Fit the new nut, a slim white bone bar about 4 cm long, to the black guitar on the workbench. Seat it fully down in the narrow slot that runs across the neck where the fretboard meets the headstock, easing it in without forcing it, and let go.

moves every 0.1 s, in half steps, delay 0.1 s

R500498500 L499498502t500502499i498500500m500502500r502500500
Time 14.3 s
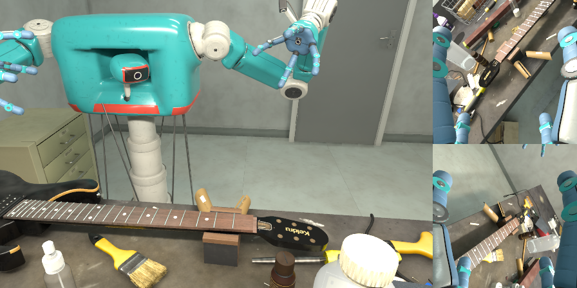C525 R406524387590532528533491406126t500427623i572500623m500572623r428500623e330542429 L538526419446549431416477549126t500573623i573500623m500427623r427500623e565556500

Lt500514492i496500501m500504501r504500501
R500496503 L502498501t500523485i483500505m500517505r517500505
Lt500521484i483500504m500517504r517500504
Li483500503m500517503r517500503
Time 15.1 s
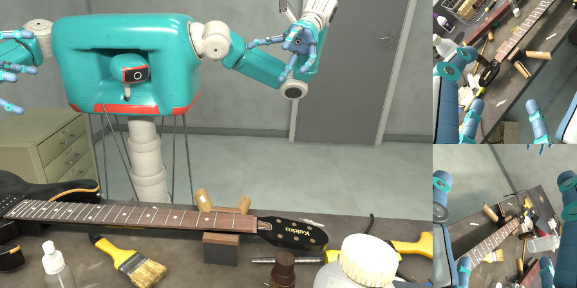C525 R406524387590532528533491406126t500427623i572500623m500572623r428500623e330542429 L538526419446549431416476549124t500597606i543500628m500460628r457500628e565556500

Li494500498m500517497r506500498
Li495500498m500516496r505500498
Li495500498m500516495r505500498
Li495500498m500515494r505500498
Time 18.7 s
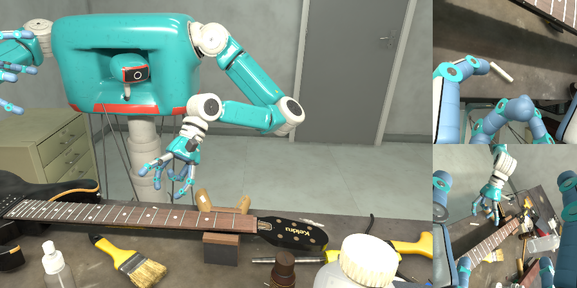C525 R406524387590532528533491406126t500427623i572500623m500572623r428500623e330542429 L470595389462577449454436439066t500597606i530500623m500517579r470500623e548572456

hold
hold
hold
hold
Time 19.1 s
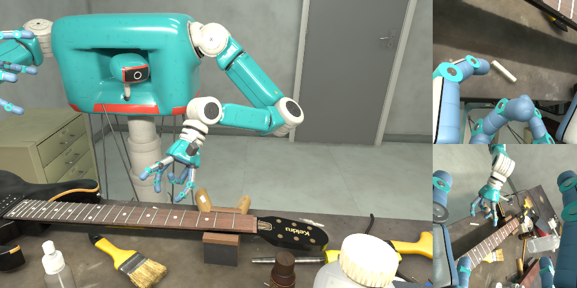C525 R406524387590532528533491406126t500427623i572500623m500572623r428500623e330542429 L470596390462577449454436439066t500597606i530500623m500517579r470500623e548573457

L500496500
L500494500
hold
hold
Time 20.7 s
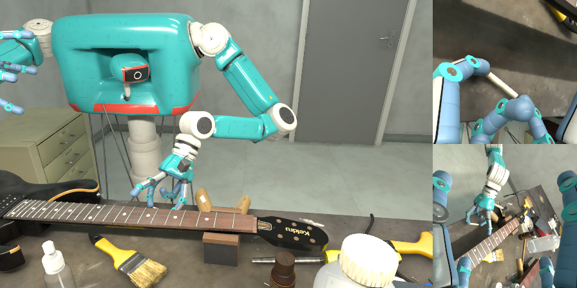C525 R406524387590532528533491406126t500427623i572500623m500572623r428500623e330542429 L465604386462577449454436439066t500597606i530500623m500517579r470500623e543576455

L502498501
hold
hold
Li499500500r501500500
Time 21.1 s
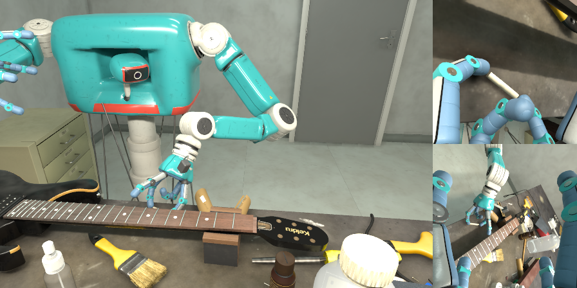C525 R406524387590532528533491406126t500427623i572500623m500572623r428500623e330542429 L465604386462577449454436439066t500597606i530500623m500517579r470500623e543576455

hold
hold
Li499500500r501500500
Li499500500r501500500
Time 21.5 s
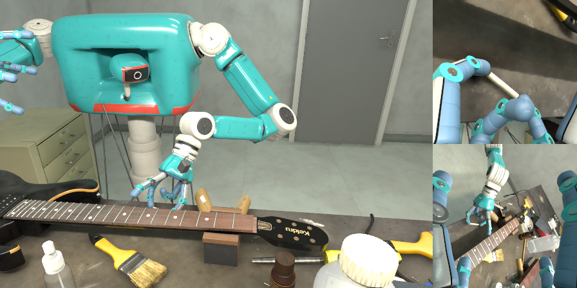C525 R406524387590532528533491406126t500427623i572500623m500572623r428500623e330542429 L465604386462577449454436439066t500597606i529500623m500517579r471500623e543576455

hold
Li499500500r501500500
Li499500500
Lr501500500
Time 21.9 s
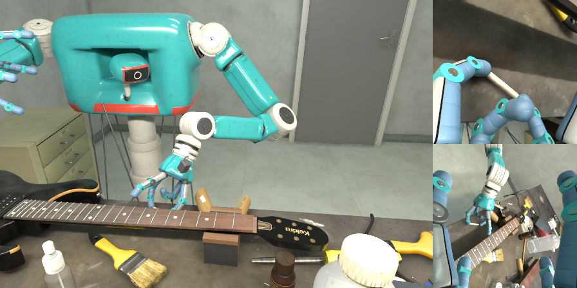C525 R406524387590532528533491406126t500427623i572500623m500572623r428500623e330542429 L465604386462577449454436439066t500597606i528500623m500517579r472500623e543576455

Li499500500r501500500
Li499500500
Lr501500500
Li499500500
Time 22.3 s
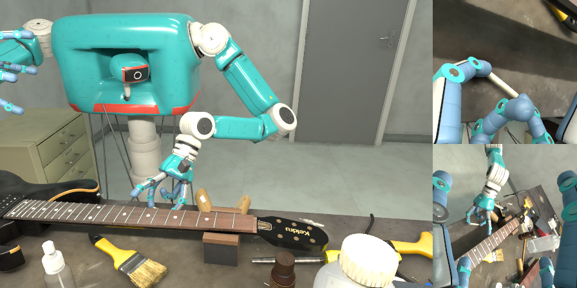C525 R406524387590532528533491406126t500427623i572500623m500572623r428500623e330542429 L465604386462577449454436439066t500597606i528500623m500517579r472500623e543576455

hold
Lr501500500
Li499500500
hold
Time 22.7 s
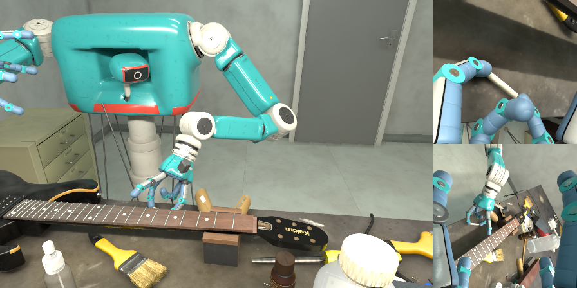C525 R406524387590532528533491406126t500427623i572500623m500572623r428500623e330542429 L465604386462577449454436439066t500597606i528500623m500517579r472500623e543576455

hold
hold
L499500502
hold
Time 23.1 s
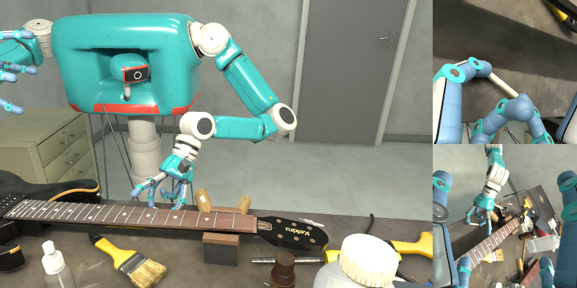C525 R406524387590532528533491406126t500427623i572500623m500572623r428500623e330542429 L465604386462577448454436439066t500597606i527500624m500517579r473500624e543576455

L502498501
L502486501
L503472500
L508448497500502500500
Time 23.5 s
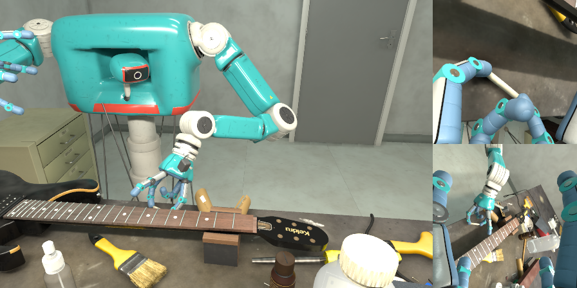C525 R406524387590532528533491406126t500427623i572500623m500572623r428500623e330542429 L466602385462577449454436439066t500597606i527500624m500517579r472500624e543576454

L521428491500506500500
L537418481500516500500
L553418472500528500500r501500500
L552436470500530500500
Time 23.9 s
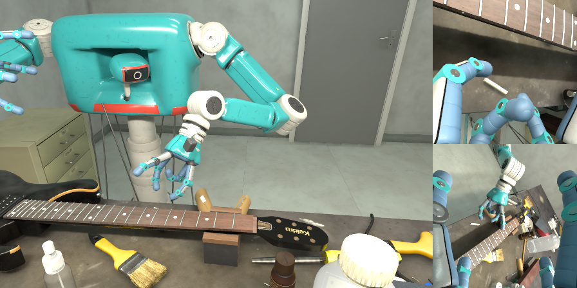C525 R406524387590532528533491406126t500427623i572500623m500572623r428500623e330542429 L473586381456577454447436444066t500597606i527500624m500517579r473500623e552564449

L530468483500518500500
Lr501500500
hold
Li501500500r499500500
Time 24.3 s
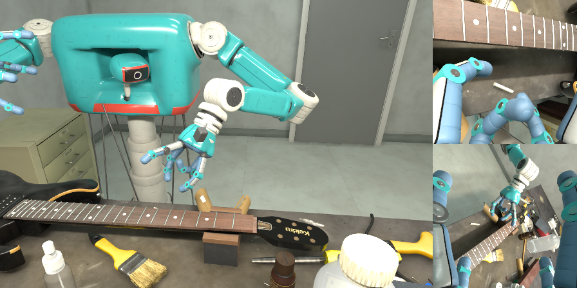C525 R406524387590532528533491406126t500427623i572500623m500572623r428500623e330542429 L477582379452577457443436449066t500597606i527500624m500517579r474500623e555559448

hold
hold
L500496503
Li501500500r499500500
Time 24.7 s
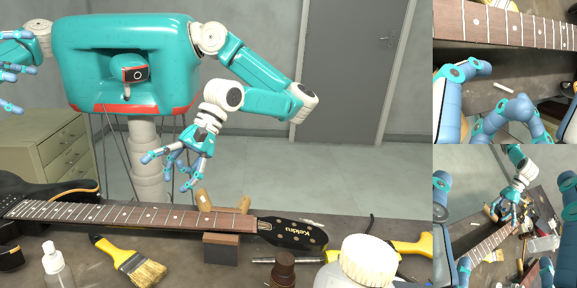C525 R406524387590532528533491406126t500427623i572500623m500572623r428500623e330542429 L477582379452577457443436449066t500597606i528500624m500517579r473500624e555559448

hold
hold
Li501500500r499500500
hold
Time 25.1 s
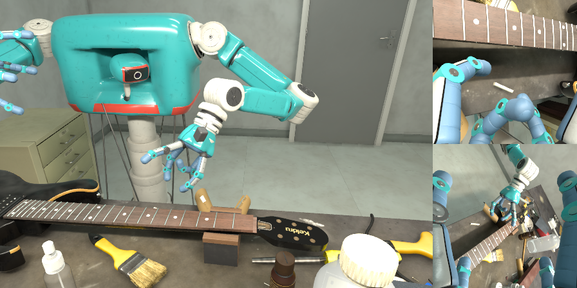C525 R406524387590532528533491406126t500427623i572500623m500572623r428500623e330542429 L477582379452577457443436448066t500597606i529500624m500517579r472500624e555559448

hold
L495506503500498500500r499500499
L489518507500494500500
L484528510500488500500i501500500r498500500
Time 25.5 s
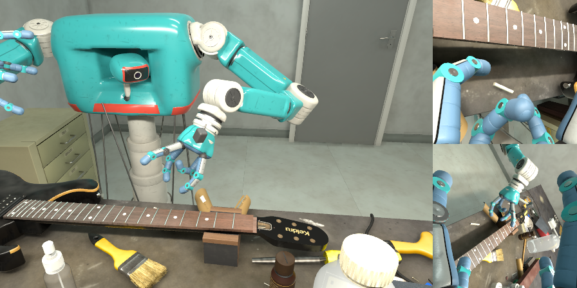C525 R406524387590532528533491406126t500427623i572500623m500572623r428500623e330542429 L476584380453577456444436447066t500597606i529500624m500517579r471500623e554561448

L481534513500484500500r499500500
L480538514500480500500
L478538513499480502500
L477536515499482502500
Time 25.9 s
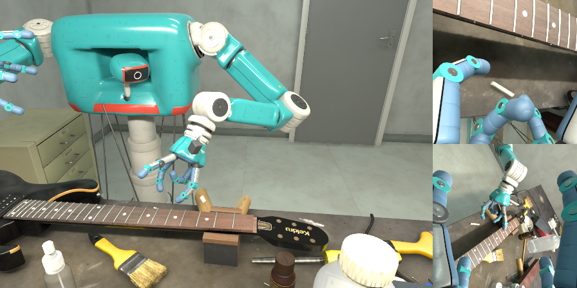C525 R406524387590532528533491406126t500427623i572500623m500572623r428500623e330542429 L471593382459577450452436440066t500597606i530500624m500517579r471500623e549569451

L479536516500486500500
L482532511500492500500
L485530508
L488526508
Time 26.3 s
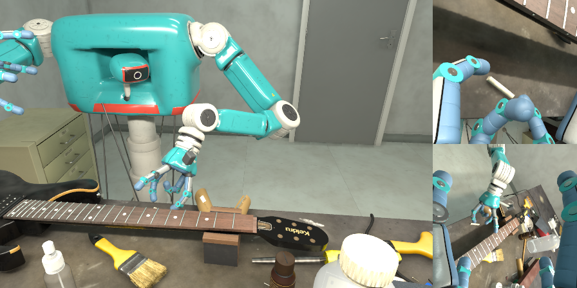C525 R406524387590532528533491406126t500427623i572500623m500572623r428500623e330542429 L467600384463577448456436437066t500597606i530500624m500517579r471500623e544575454

L492520506
L495512503
L497506503
L500502503
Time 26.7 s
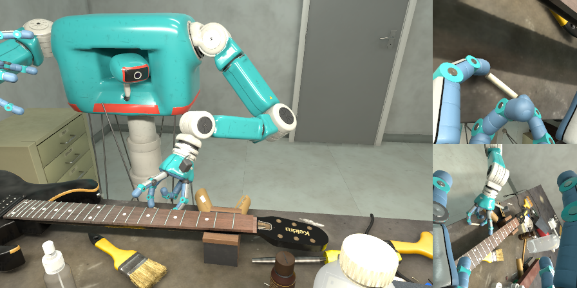C525 R406524387590532528533491406126t500427623i572500623m500572623r428500623e330542429 L466604385463577448456436437066t500597606i530500624m500517579r471500623e543577455

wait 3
Li499500500r501500500
hold
hold
Li499500500r501500500
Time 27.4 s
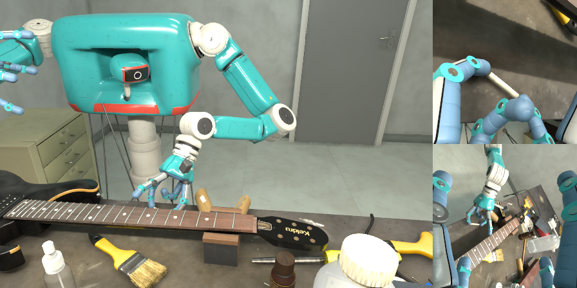C525 R406524387590532528533491406126t500427623i572500623m500572623r428500623e330542429 L466604385463577448456436437066t500597606i529500624m500517579r472500623e543577456

Li499500500
Lr501500500
Li499500500r501500500
Li499500500
Lr501500500
Li499500500
Lr501500500
hold
Li499500500
L499500502r501500500
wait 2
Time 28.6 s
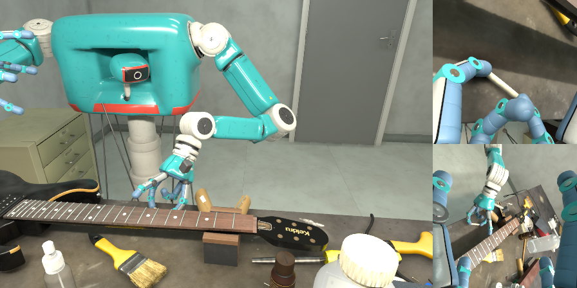C525 R406524387590532528533491406126t500427623i572500623m500572623r428500623e330542429 L466604385463576447456436438066t500597606i528500624m500517579r473500623e543577456

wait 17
Li499500500
Li499500500
Li499500500
Li499500500
hold
Li499500500
Li499500500
Li499500500
Li499500500
Li499500500
Li499500500
Li499500500
Li499500500
Li499500500
Li499500500
Li499500500
Li499500500
Li499500500
Li499500500
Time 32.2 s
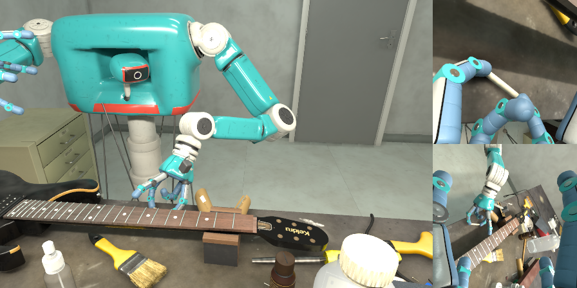C525 R406524387590532528533491406126t500427623i572500623m500572623r428500623e330542429 L466604385463576447456436438066t500597606i528500624m500517579r473500623e543577456

Li499500500
Li499500500
Li499500500
L500496500i499500500
Li499500500
L502494501i499500500r501500500
L502492501
L502488501
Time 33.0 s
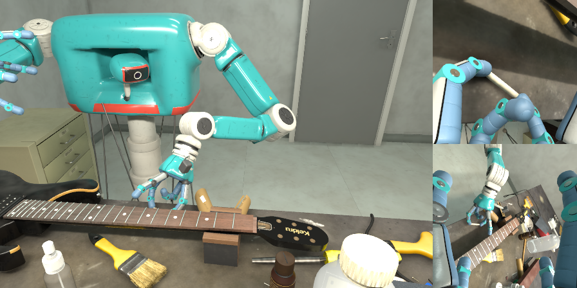C525 R406524387590532528533491406126t500427623i572500623m500572623r428500623e330542429 L466604385463577448456436437066t500597606i528500624m500517579r473500623e543577455

L500482500
L500474500
L507458498500502500500
L516434493500504500500
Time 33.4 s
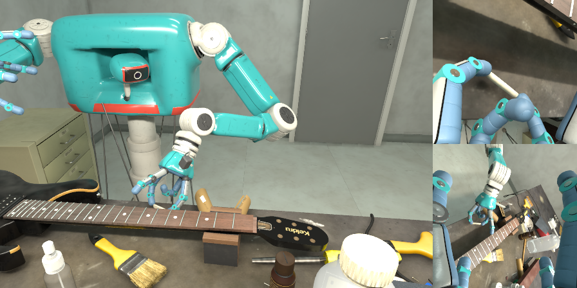C525 R406524387590532528533491406126t500427623i572500623m500572623r428500623e330542429 L466600385463577448456436437066t500597606i528500624m500517579r473500623e544575453

L531422485500512500500
L548422475498524499500
L560430467498534499500
L566442462501540498500
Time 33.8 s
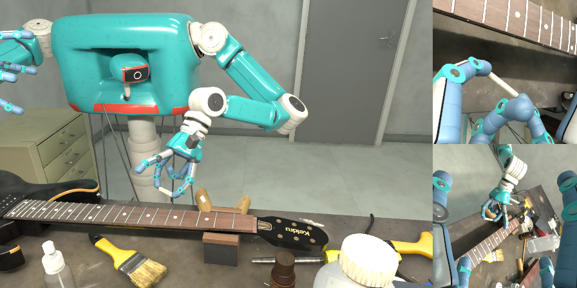C525 R406524387590532528533491406126t500427623i572500623m500572623r428500623e330542429 L474584380457577452448436444066t500597606i528500624m500517579r473500623e553561448

L572454459501544498500
L574462456500546500500e521454491
L574470456500546500500e504472483
L576478454500546500500
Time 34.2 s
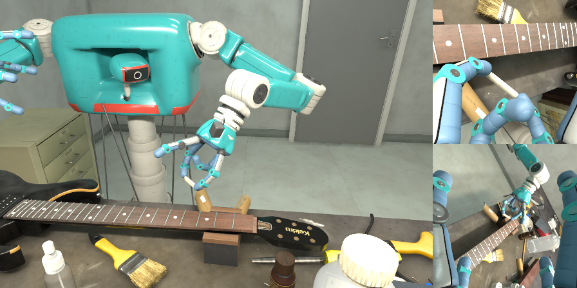C525 R406524387590532528532491406126t500427623i572500623m500572623r428500623e330542429 L490575371444577469433436463066t500597606i528500624m500517579r473500623e559550446

L576486454498546499500
L579492454498546499500
L576502454498544499500
L573508454498540499500
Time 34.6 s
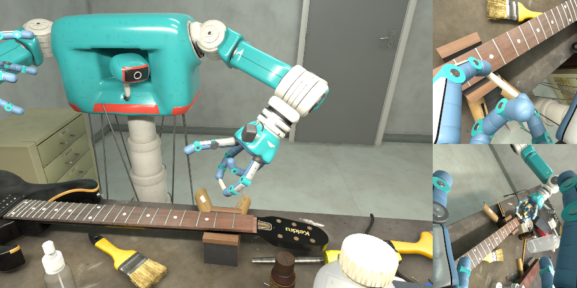C525 R406524387590532528532491406126t500427623i572500623m500572623r428500623e330542429 L506573362437577490424436488066t500597606i528500624m500517579r473500623e554545435

L568516458500534500500
L560524464500528500500
L546530474498520499500
L527528486500512497500
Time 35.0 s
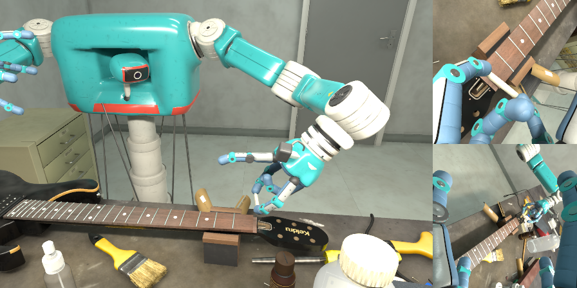C525 R406524387590532528532491406126t500427623i572500623m500572623r428500623e330542429 L519577354435576505424435506066t500597606i528500624m500517579r473500623e542538421

L514520496500506497500
hold
L502500501
hold
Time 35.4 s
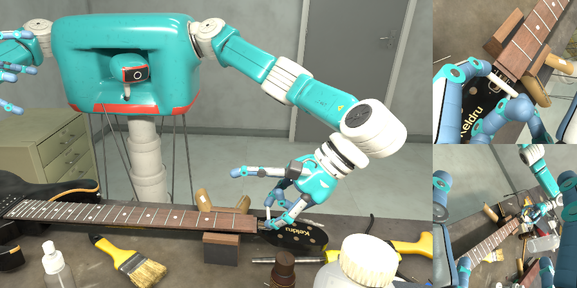C525 R406524387590532528533491406126t500427623i572500623m500572623r428500623e330542429 L522581352436576508424436510066t500597606i528500624m500517579r473500623e539537419

hold
L496500505499500502500
L492504509500500503500
L488510511501502508500
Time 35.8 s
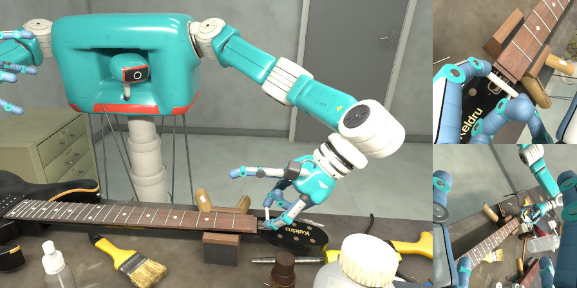C525 R406524387590532528533491406126t500427623i572500623m500572623r428500623e330542429 L521581353435576508425435509066t500597606i528500624m500517579r473500623e540538420

L485512511502502513500
L485512508501502511500
L488510505
L492508503500500503500
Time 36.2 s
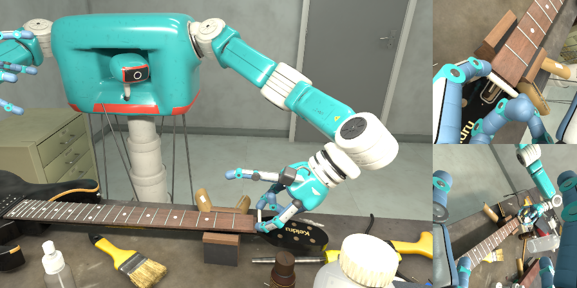C525 R406524387590532528533491406126t500427623i572500623m500572623r428500623e330542429 L518584354430571509430430510066t500597606i528500624m500517579r473500623e539541420

L495506503
L496504502
hold
L499498502
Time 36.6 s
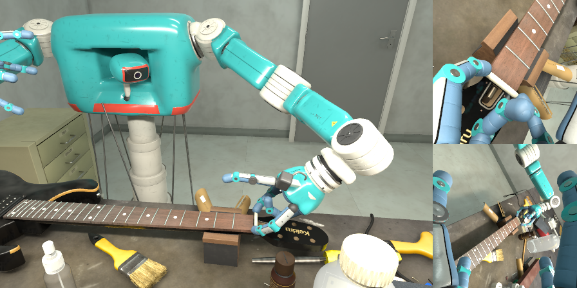C525 R406524387590532528533491406126t500427623i572500623m500572623r428500623e330542429 L517586355430571510430429510066t500597606i528500624m500517579r473500623e539542420

L497498503
hold
hold
L499498502
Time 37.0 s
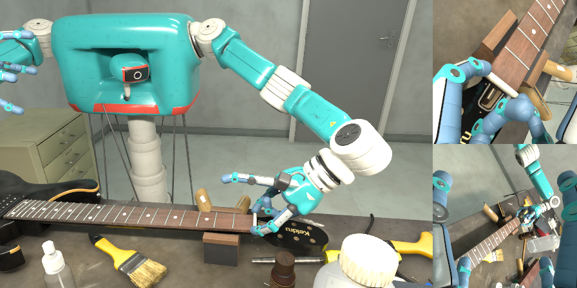C525 R406524387590532528533491406126t500427623i572500623m500572623r428500623e330542429 L517586355430571510430429510066t500597606i528500624m500517579r473500623e539542420

hold
L500500503
L500502503
L502504501
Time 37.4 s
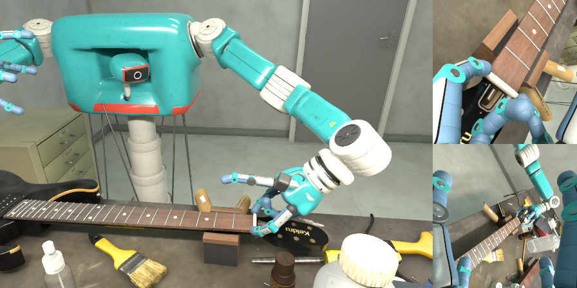C525 R406524387590532528533491406126t500427623i572500623m500572623r428500623e330542429 L517587355430571510430429510066t500597606i528500624m500517579r473500623e539543420

hold
L502500501
hold
hold
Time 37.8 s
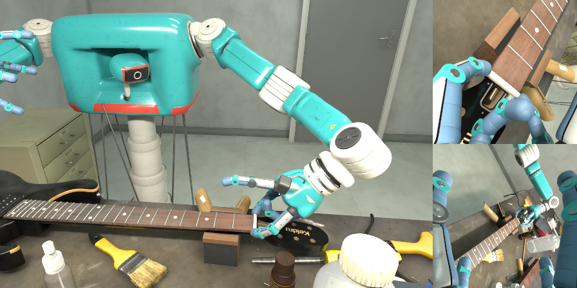C525 R406524387590532528533491406126t500427623i572500623m500572623r428500623e330542429 L517587355430571510430429510066t500597606i528500624m500517579r473500623e538543420

hold
Li503500501r497500501
hold
Li503500501r497500501
Li502500500r497500500
hold
Lr498500500
Li501500499r498500500
Lr498500500
Lr498500500
Li502500500r498500500
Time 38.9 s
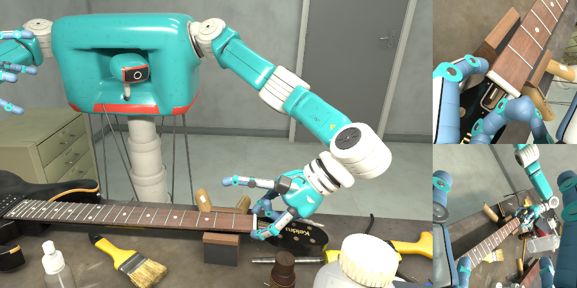C525 R406524387590532528533491406126t500427623i572500623m500572623r428500623e330542429 L517587355430571510430429510066t500597606i533500624m500517579r466500624e538543420

Li503500500r498500500
Lr498500500
L499496502i511500499r489500499
L500488503i511500499r489500499
L502476504i512500499r489500499
L506458505
